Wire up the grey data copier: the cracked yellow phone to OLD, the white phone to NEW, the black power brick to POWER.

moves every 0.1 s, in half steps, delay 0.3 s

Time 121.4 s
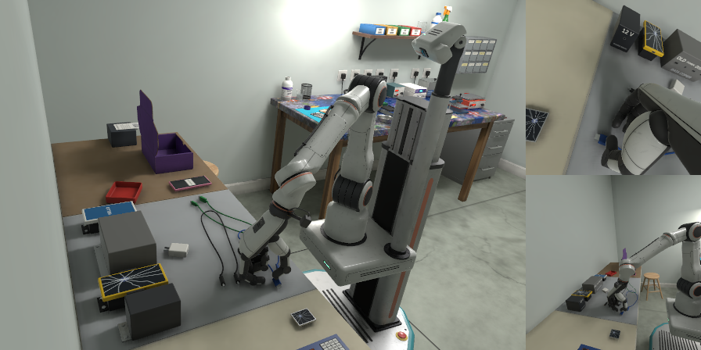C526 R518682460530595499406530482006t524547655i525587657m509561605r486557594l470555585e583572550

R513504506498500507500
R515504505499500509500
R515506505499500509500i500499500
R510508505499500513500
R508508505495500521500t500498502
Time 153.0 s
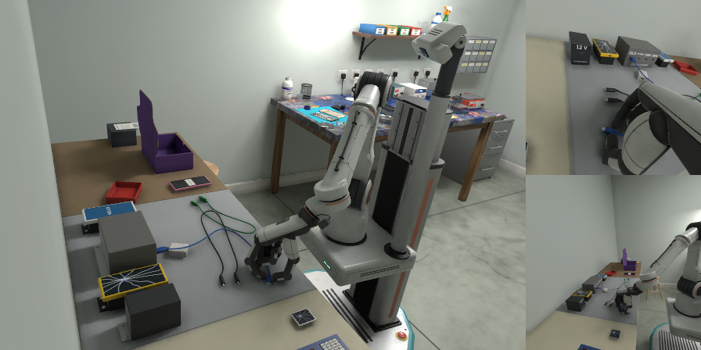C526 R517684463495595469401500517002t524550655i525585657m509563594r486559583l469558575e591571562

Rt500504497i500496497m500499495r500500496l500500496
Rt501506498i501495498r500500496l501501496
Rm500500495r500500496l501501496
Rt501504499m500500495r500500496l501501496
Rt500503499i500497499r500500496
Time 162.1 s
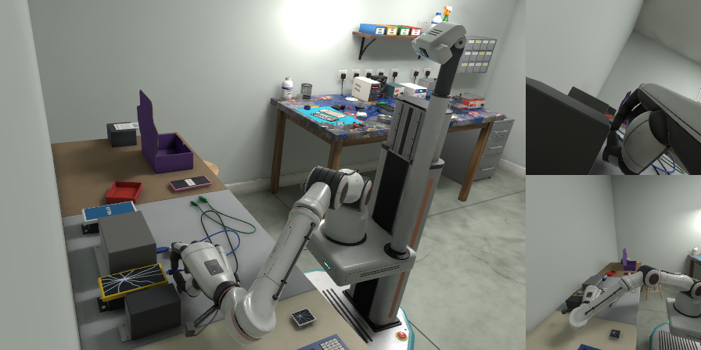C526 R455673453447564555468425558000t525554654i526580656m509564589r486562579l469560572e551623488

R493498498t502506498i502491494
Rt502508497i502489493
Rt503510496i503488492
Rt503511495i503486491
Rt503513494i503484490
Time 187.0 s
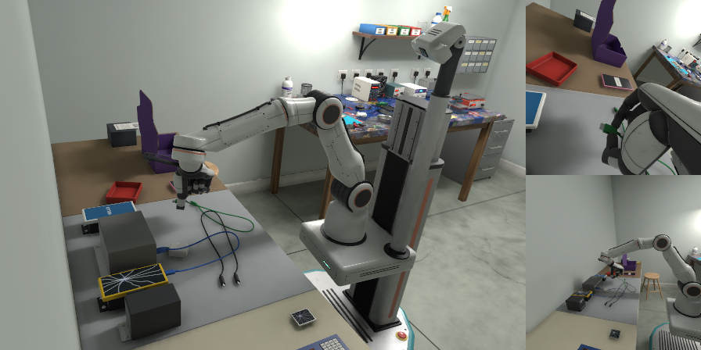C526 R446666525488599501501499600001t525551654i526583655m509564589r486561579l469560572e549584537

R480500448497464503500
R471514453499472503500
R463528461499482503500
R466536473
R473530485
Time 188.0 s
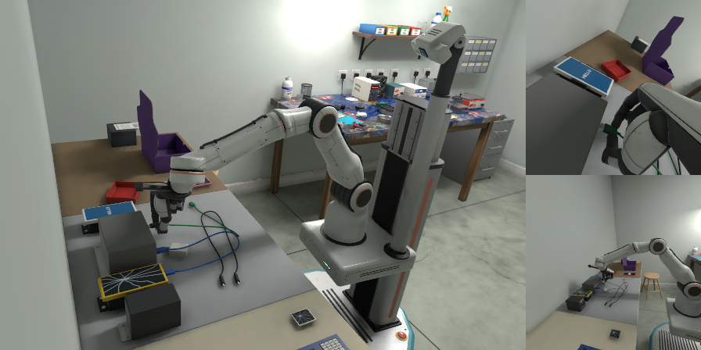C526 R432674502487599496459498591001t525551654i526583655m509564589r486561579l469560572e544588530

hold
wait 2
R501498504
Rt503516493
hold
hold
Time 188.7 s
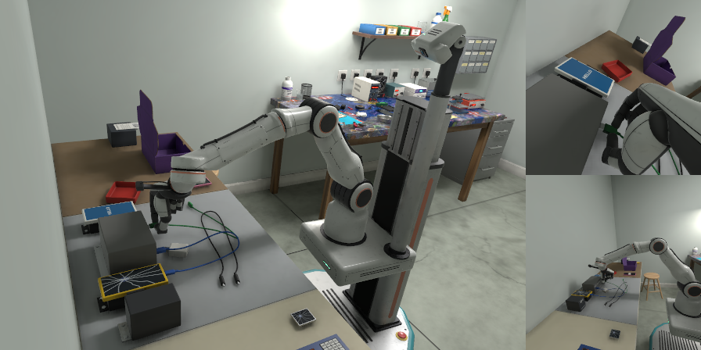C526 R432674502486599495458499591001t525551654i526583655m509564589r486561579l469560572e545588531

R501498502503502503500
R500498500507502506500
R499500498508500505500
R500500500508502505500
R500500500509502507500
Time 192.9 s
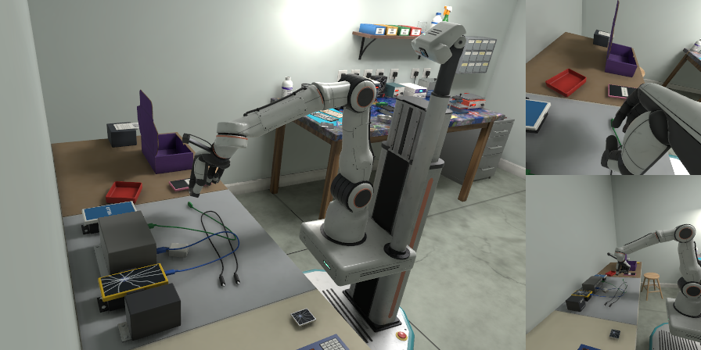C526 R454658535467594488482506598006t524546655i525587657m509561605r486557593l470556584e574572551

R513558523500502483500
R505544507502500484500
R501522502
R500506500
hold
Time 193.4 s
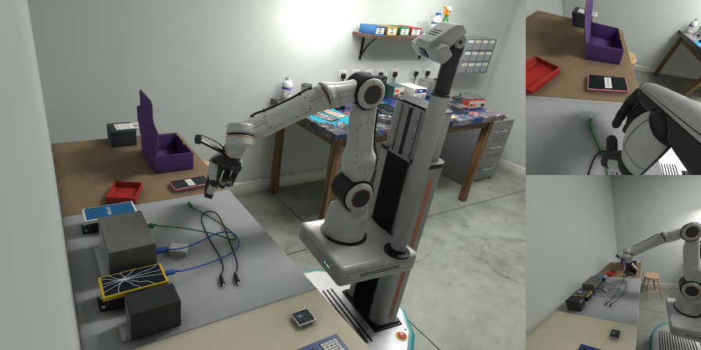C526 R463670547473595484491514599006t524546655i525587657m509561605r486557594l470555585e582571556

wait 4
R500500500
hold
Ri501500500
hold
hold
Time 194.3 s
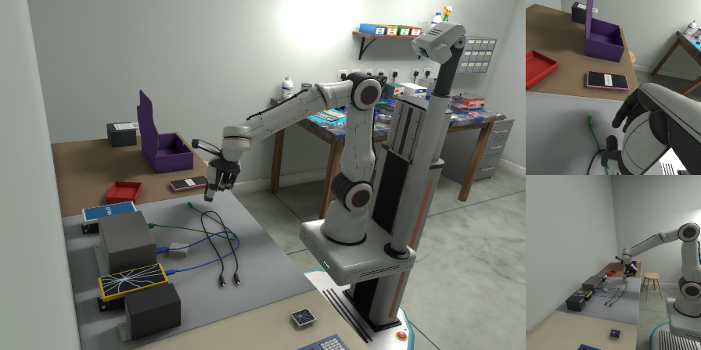C526 R463671547475596485491514599006t524546655i525587657m509561605r486557594l470555585e579572555

R497500499499508498500i499499500
R495500498499520498500t501505498i500495498m500501499r500500499l501501499
R490502497499528498500t500502500i499498500m500501501r499500500l501500500
R490502497499532498500t500503499i500497499m500501500r500500499l500500499
R489502498499536498500t501508497i501492496m500500497r500500496l500501497
R488502496497536499500t500500499i500498500m500500501r500500501l500501500
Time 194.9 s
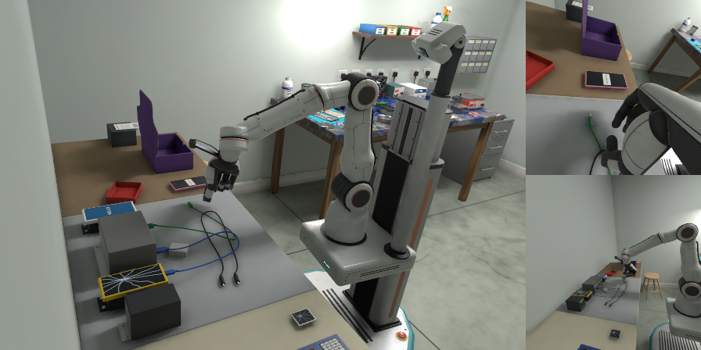C526 R463672547475596486499514599005t524547654i525586657m508561604r486557594l470555585e576572554

R488502496497534499500t501504498i501495498m500500499r500500499l501500499
R489502498499534498500t499496502i499503502m500500503r500500502l500499502
R487502499499536498500r500500501
R487502499497536499500i500503502
R489502498497536499500t500499501
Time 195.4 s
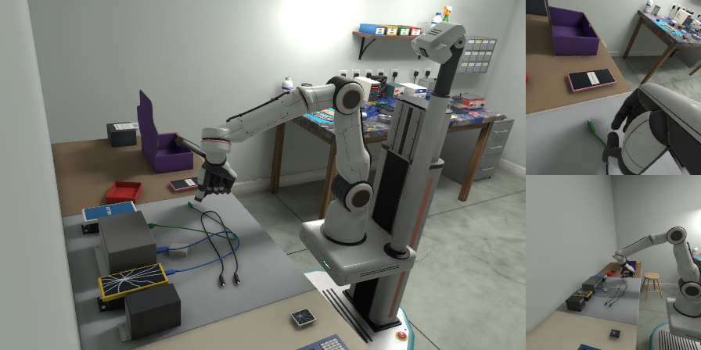C526 R459672546472596494534515593000t525553652i526581655m509562603r486557592l470556583e561576549

R488502496497536499500
R488502496498534501500i499500500
R487502499498534501500
R487502499497534499500
R489502498497532499500
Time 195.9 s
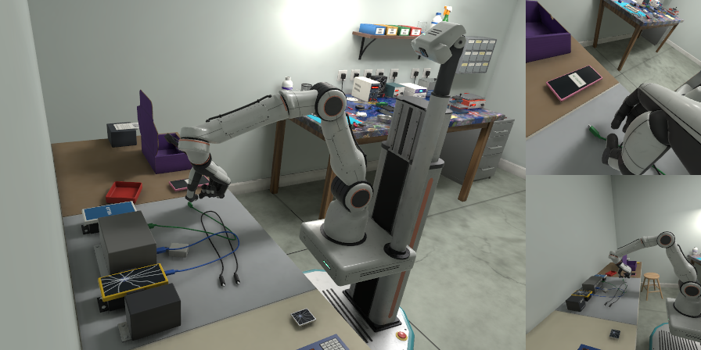C526 R455673546473596503564516575001t524550654i526584657m509561605r486557594l469555584e549581546

R493502498498524501500
R496500500498516501500
R498498501498508501500
Ri501500500l501500500
Rm499500500
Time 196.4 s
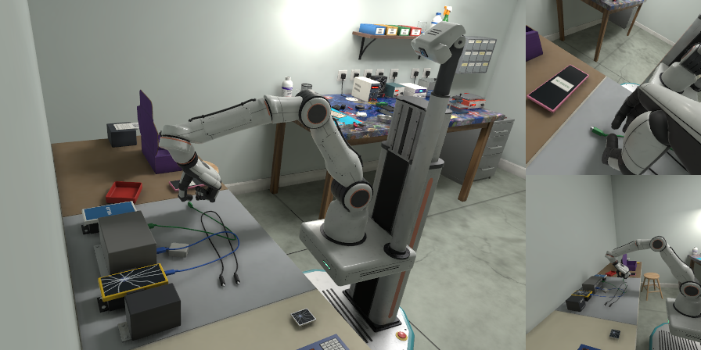C526 R452674545475596509582516555001t524550655i525584657m509561605r486557594l469555584e541586545

hold
R499500503t500498500i499502500
R494508513496498495500m501500500
R489518521491498488500
R487528522489498489500
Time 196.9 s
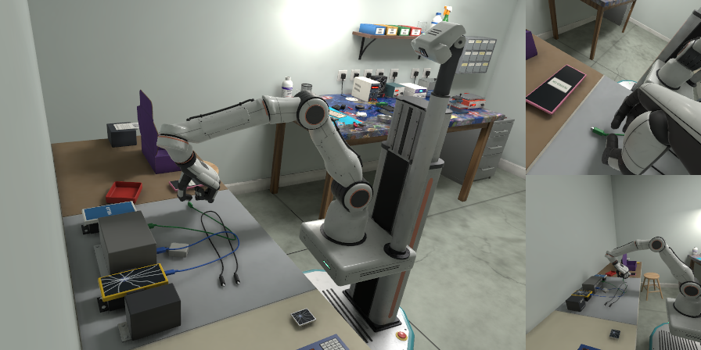C526 R452674545475596509584517552001t524550655i526584657m508561605r486557594l470555584e540587545

R490532519493498492500
R498530511
R500526504
R502514499
hold
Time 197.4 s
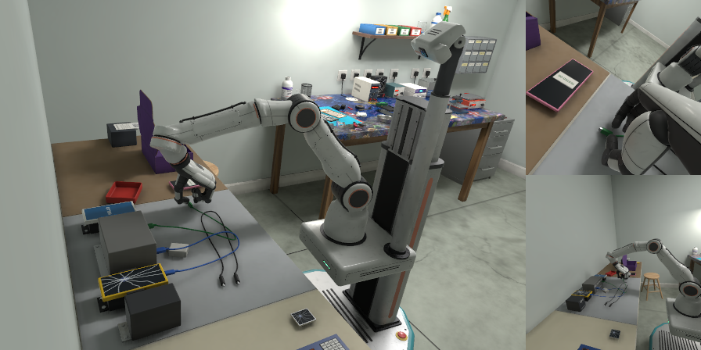C526 R450680549483598502584514552004t524548655i525586657m509562605r486557594l470555584e534591547

hold
Rt500504500i500498501
Rt500506500i500496501
Ri500496500
Rt500504500i500495500
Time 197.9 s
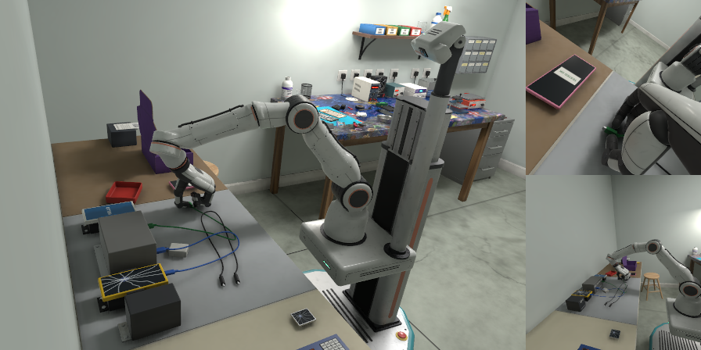C526 R450683550483598502584514552003t524549655i525585656m509561605r486557594l470555584e533591547

Rt500503500i500495500
Rt500498500
R501500502t501502498i501498498m500500499r500500499l500500499
Rt501507496i501494496m500500496r500500496l500501497
Rt502511494i502492495m500500495l501501496
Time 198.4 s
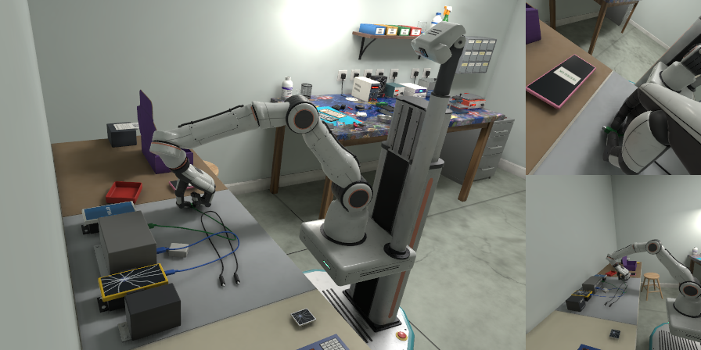C526 R450683550483598502584514552000t524554655i526580657m509561605r486557594l470555584e533591547

Rt501510495m500500495r500500496l501501496
R502496499498498501500t501510495i501492496m500500495r500500496l501501496
R499488498499494498500m500500496r500500496
R499480498501488497500m500500496r500501496l500501497
R496486495502478499500m500500496r500501496l500501497
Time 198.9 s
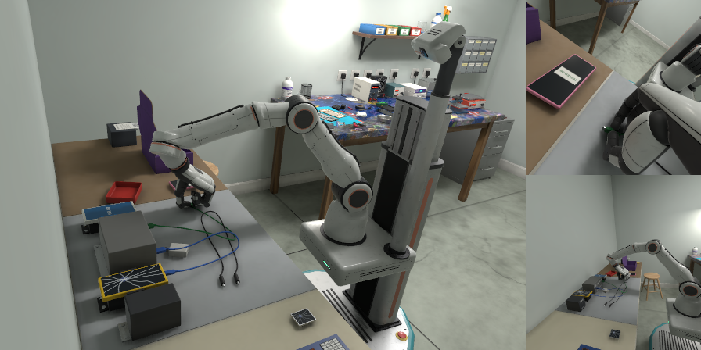C526 R449684550483598502584514553000t525555654i527579655m509561599r486557589l470556580e533592547

R493494494502470499500m500500496r499501496l500501497
R493498494503468497500m500500496r499501496l500501497
R493498492503468497500
R493498492504468499500m500502498r500502498l500501498
R493498494504468499500
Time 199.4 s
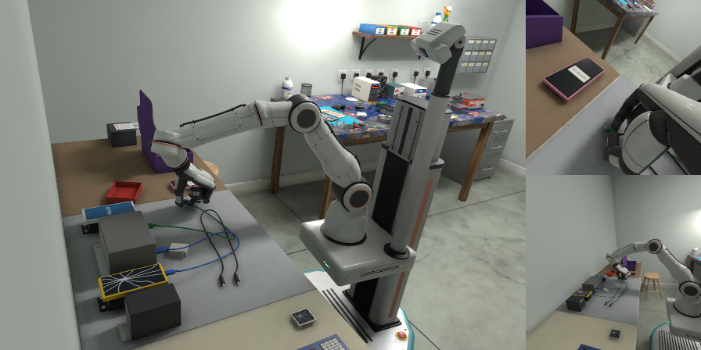C526 R448681548485599500571511570000t524555654i526579655m509562592r486558582l469558574e535590545

R493498494504468499500
R493500494502472499500m500501499r499502499
R497508497502480499500
R499514498501488502500
R502512499
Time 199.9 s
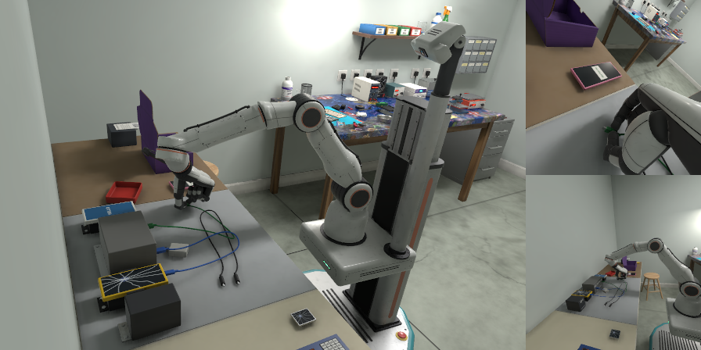C526 R446681546488599499549507587000t524555654i526579655m509563590r486560580l469559572e538589544

R502502499500500500500
hold
hold
Rt501508497i501494497
R501498502t500503499i500498499
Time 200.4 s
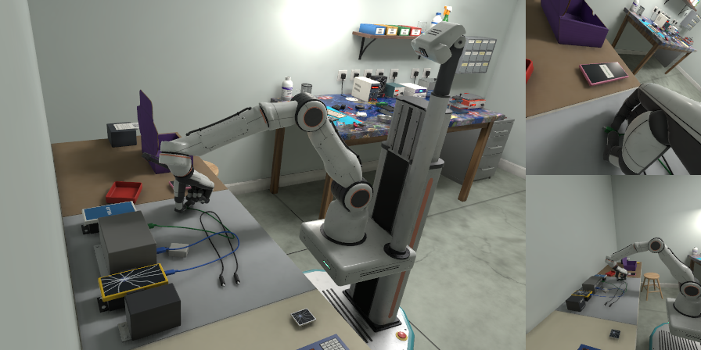C526 R445684546488599498542507590000t524555654i526579655m509564589r485561579l469559572e539588543

Rt500499500i500501500
Rt500498500i500501500
Rt500498500i500502500
hold
R500498500502500499500
R500494500510498492500t500499500m500499503r500499502l500499502
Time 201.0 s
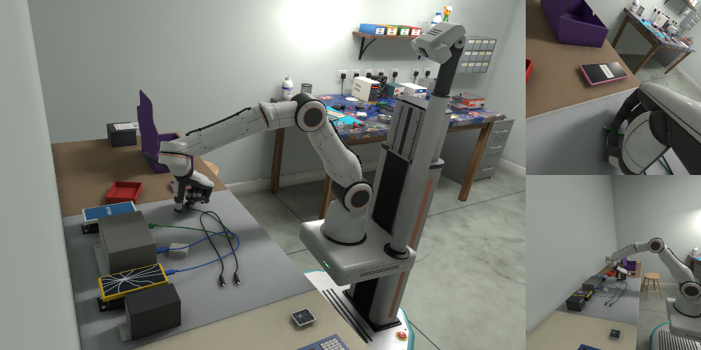C526 R445684546488599498542507590000t524553654i526580656m509564589r485561579l469559572e538588543

R497488499518498485500i499501500m500499508r500498506l501497504
R496484495524500484500t500498501m500499508r501495507l502496506
R496484491528500485500i500501501m499501507r500498508l501498507
R494490479531500486500m499502505r500500505
R489500472527502487500m500500503r500501505l500500502
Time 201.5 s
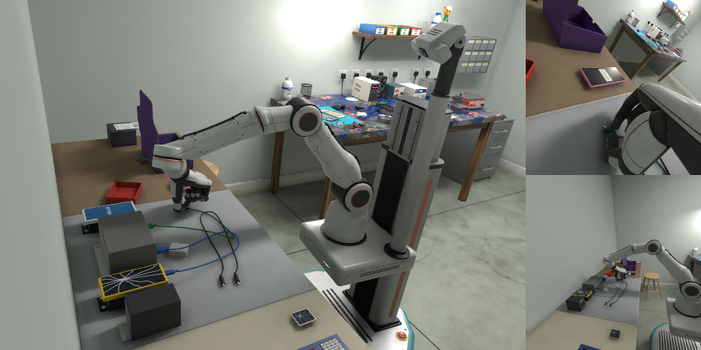C526 R445681546497599509542493591000t524552654i526582656m509563596r486558585l469556577e533594540

R493504477519502493500m500500503r500500503l501500502
Rm500500503r500500503l501500502
Rm500500503r500500502l501500503
hold
R501500502m500499502
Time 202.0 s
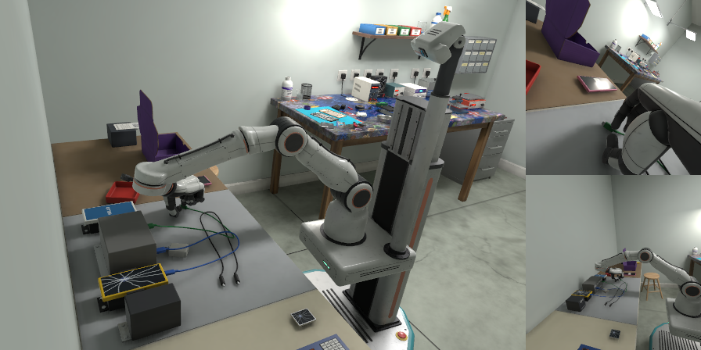C526 R444680542505596528541472587001t524550655i526583657m509563602r486558592l470556582e525605532

R502504506500508500500
R502508512500514500500m500499502
R504506516500512500500
R508502514
R508502516i499501501
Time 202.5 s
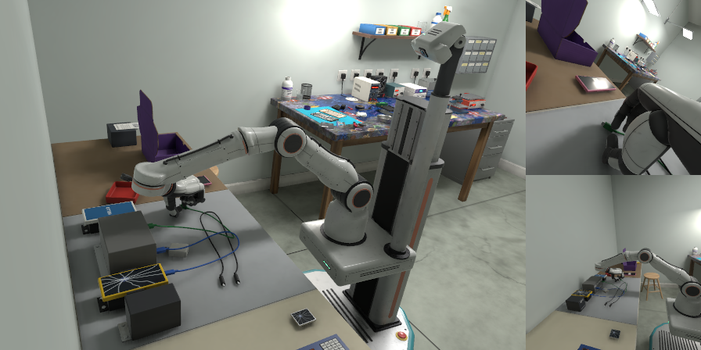C526 R444681543506596528544472585001t524550655i526583657m509562605r486558594l470556584e524606532

R508500516
R508500514496500501500
R509504512
R507502512496500501500
R507502512494500502500
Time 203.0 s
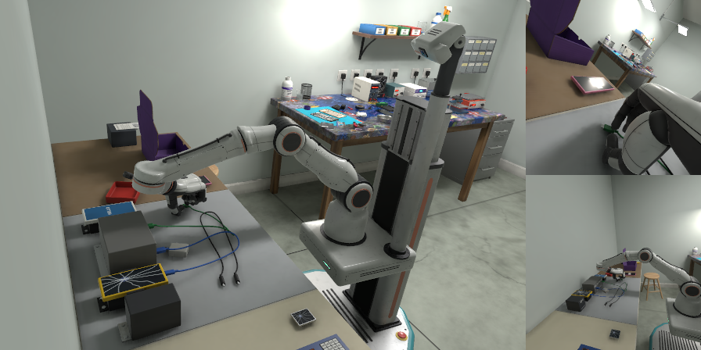C526 R446682547507596528547472584001t524550655i525583657m509562606r486558594l470556584e523605534

R507502512493500505500
R506502510493500505500
R505504509490500506500
R505504507486500508500
R504502505t501500500
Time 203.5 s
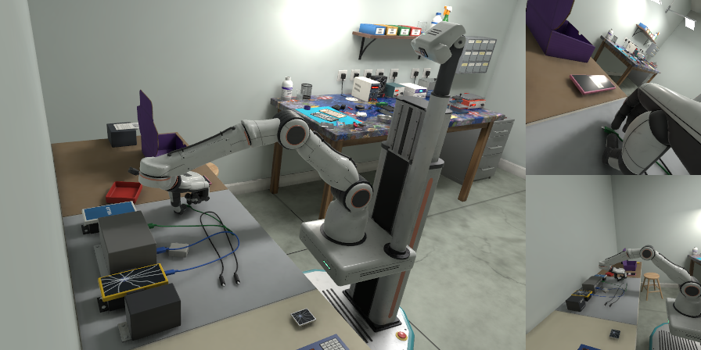C526 R447683549505597523548478585001t524550655i525583657m509562606r486558594l470556584e526601537

hold
hold
R501500502500500500500
R501500504495500504500
R504502505487500511500
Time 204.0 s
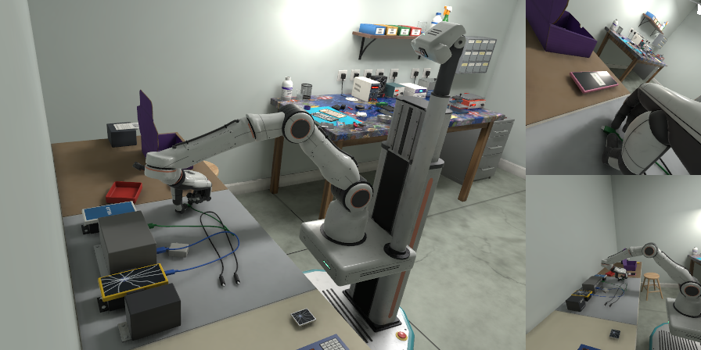C526 R447683550501599516549486586001t524551654i525583657m509562606r486558594l470556584e530597539

R505502507481502516500t501499501
R505502507477502518500
R504500505482502514500
hold
Ri500501501
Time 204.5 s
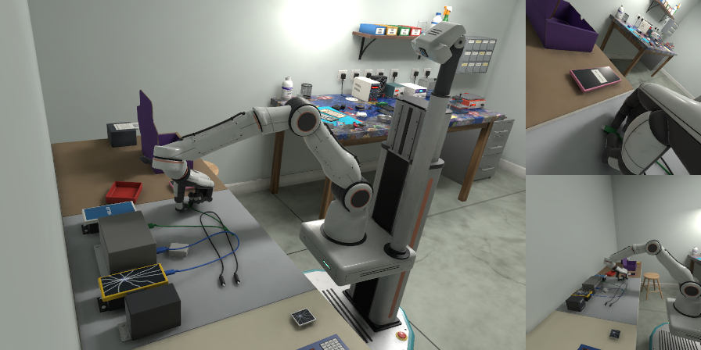C526 R447684550492600505550500587001t525550654i525583656m509562606r486558594l470556584e534592542

R500502500500500500500
hold
Rt499500500
Ri500496501
hold
Rt500501499i500501500
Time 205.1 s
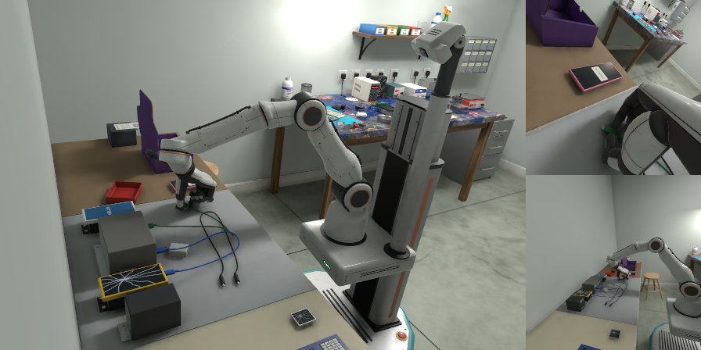C526 R447684550487599499551507586001t525550655i526583656m509562606r486558594l470556584e538588545

Rt500504498i500500499m500500499r500500499
Rt501506497i501498498m500500496r500500496l500501497
Rt501506498i501496499m500499495l501500496
Rm500500495r500500496l501501496
Rm500500495r500500496l501501496
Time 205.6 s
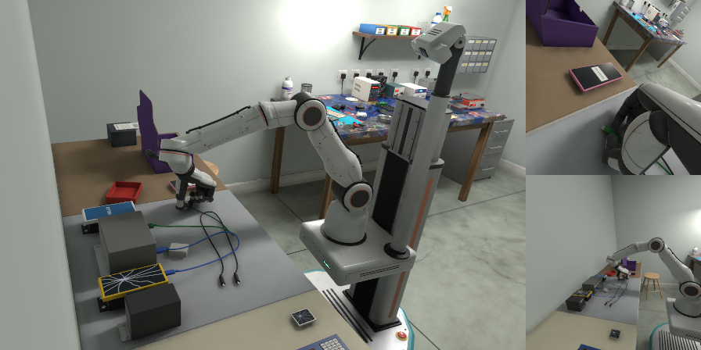C526 R447684550487599499551507586000t524551654i526582655m509562605r486558593l470556584e538588545

Rm500500496r500500496
Ri500495498m500500496r500501496l500501497
R500498500m500500496r500501496l500501497
R501496502m500500496r499501496l500501497
R503492501t501505498m500500496r499501496l500501497
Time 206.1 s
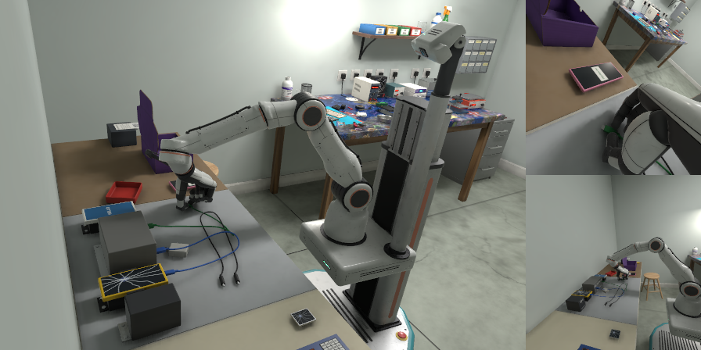C526 R447684550487599499551507586000t525552654i526581656m509562597r486557587l470557578e538588545

R503488501
R502486499m500501497r500502498l500501498
R500486500
R500488500m500502498r500502498
hold
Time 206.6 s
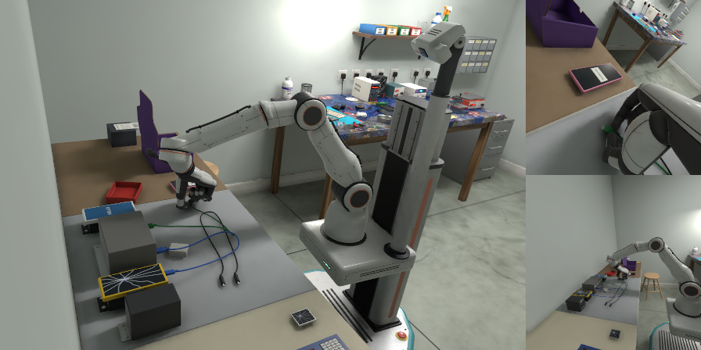C526 R447682550487599499550507586000t525552654i526581656m509562591r486559581l469559573e539588545

hold
hold
R501470502t501509496i501491496m500500502r500500501l501499501
R500442500500496500500t502515493i503486493
R493430494499488503500t502517492i503485492m500500501
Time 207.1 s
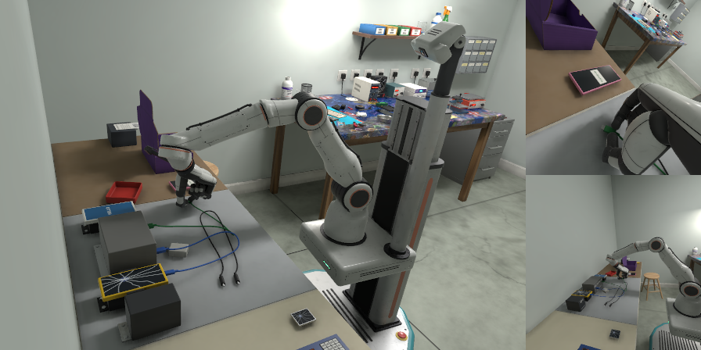C526 R447681550487599499550507586000t525552654i526581656m509564589r486561579l469559572e539588545

R486436486498478505500m500500499r499501499
R478460483496472506500t502516492l500501499
R475484480494466507500i502488494
R475498480495464508500t503517491
R477498479493466509500
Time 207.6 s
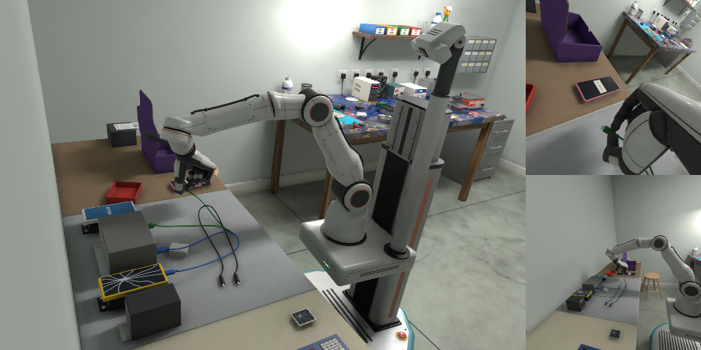C526 R445666548485599496539509591000t524553655i526578654m509564590r486561580l469559573e543585546

R475498480492466507500
R473500480492464507500
R472500479492464507500
R474498478490464508500
R474496478490464508500
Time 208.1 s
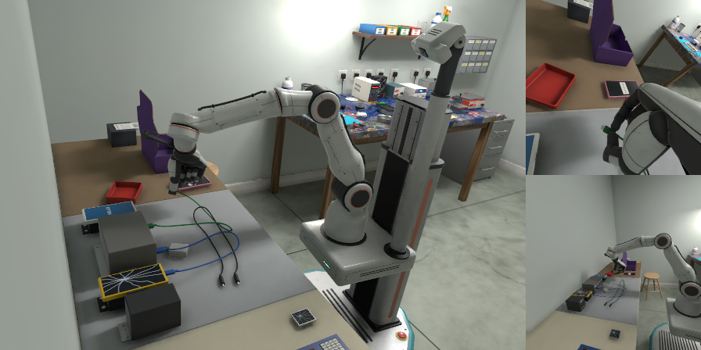C526 R437666541483597485507516598000t524553655i526578655m509564589r485561579l469560572e548582546

R473498480490464506500
R473500480489464504500
R471502479491466504500
R465514477493472503500
R461528477493482503500
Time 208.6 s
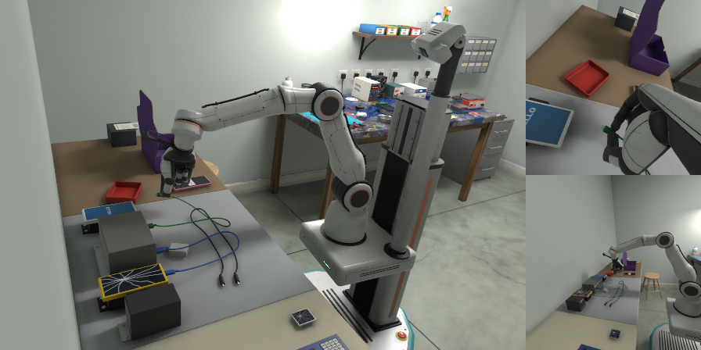C526 R429666535486595472472523593000t524553655i526578655m509564589r485561579l469560572e551580548

R462534480495490504500
R473528485
R486516491
hold
hold
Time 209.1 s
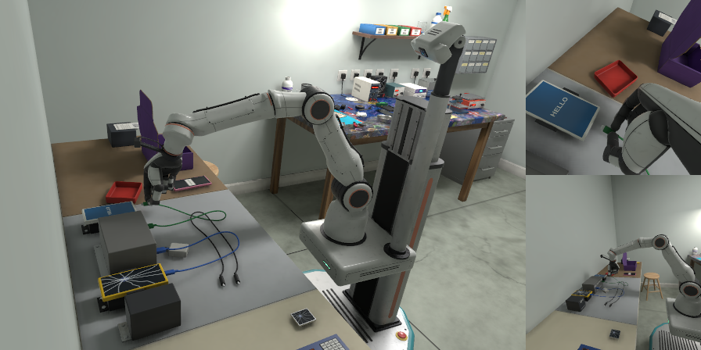C526 R419672528491593465454527585000t524553655i526578655m509564589r485561579l469560572e544584548

hold
R501500504492500497500
R501500504485498495500t503517490i502488495
R500498506480494493500
R498496507477494492500
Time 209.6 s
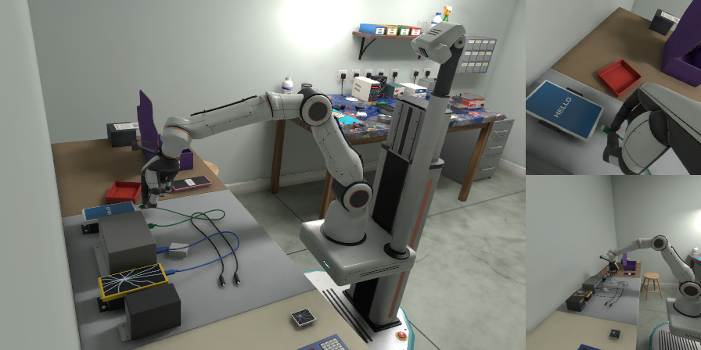C526 R418673527490593464455528585000t524553655i526578655m509564589r485561579l469560572e543585547

R498498507475494490500
R498500505475494490500
R498498505475496490500
R500498506477496490500
R500496504482496492500
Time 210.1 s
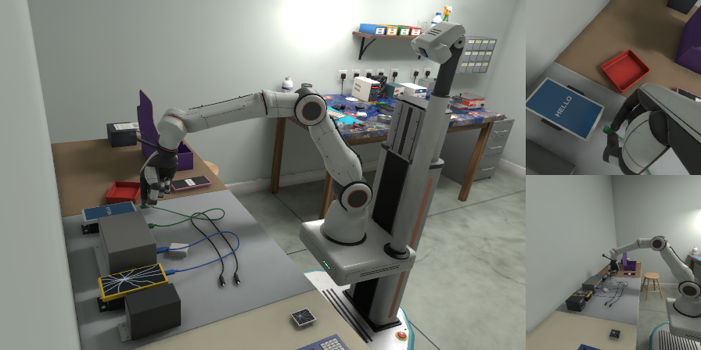C526 R418673528500584446454547575000t524553655i526578655m509564589r485561579l469560572e540586552

R500498504487498494500t504518489
R501498502493498498500
hold
R502498499500500500500
hold
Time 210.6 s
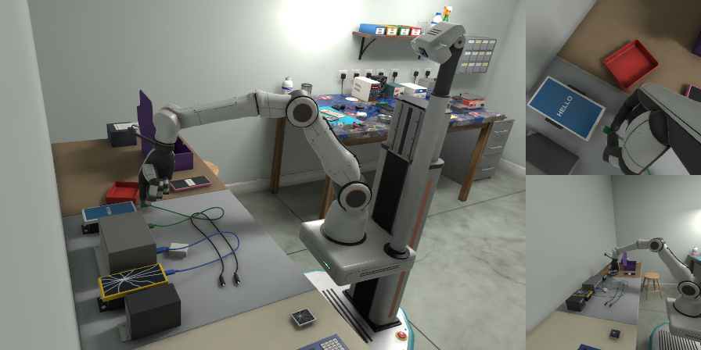C526 R418673528507574433456563564000t524553655i526578655m509564589r485561579l469560572e535589556

hold
R497502497498502501500
R492506495499502503500
R489504494499502503500
R492498495
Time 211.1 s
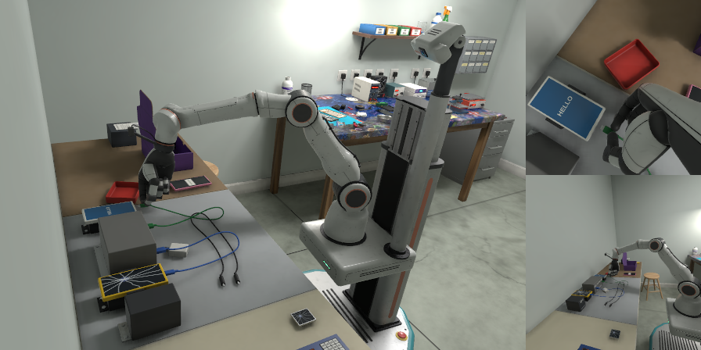C526 R418673527507573433456563564000t524553655i526578655m509564589r485561579l469560572e535590556

R494498496
R494496496
R494496496
hold
hold
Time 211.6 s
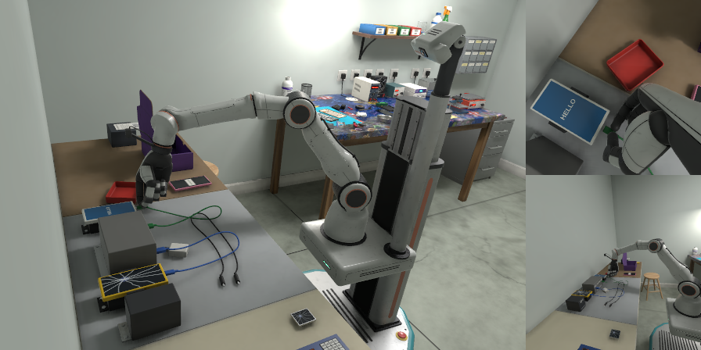C526 R416674526506573432456563564000t524553655i526578655m509564589r485561579l469560572e533591556

R494496496
R492496495
R491498493
R492496495
R494496496
hold
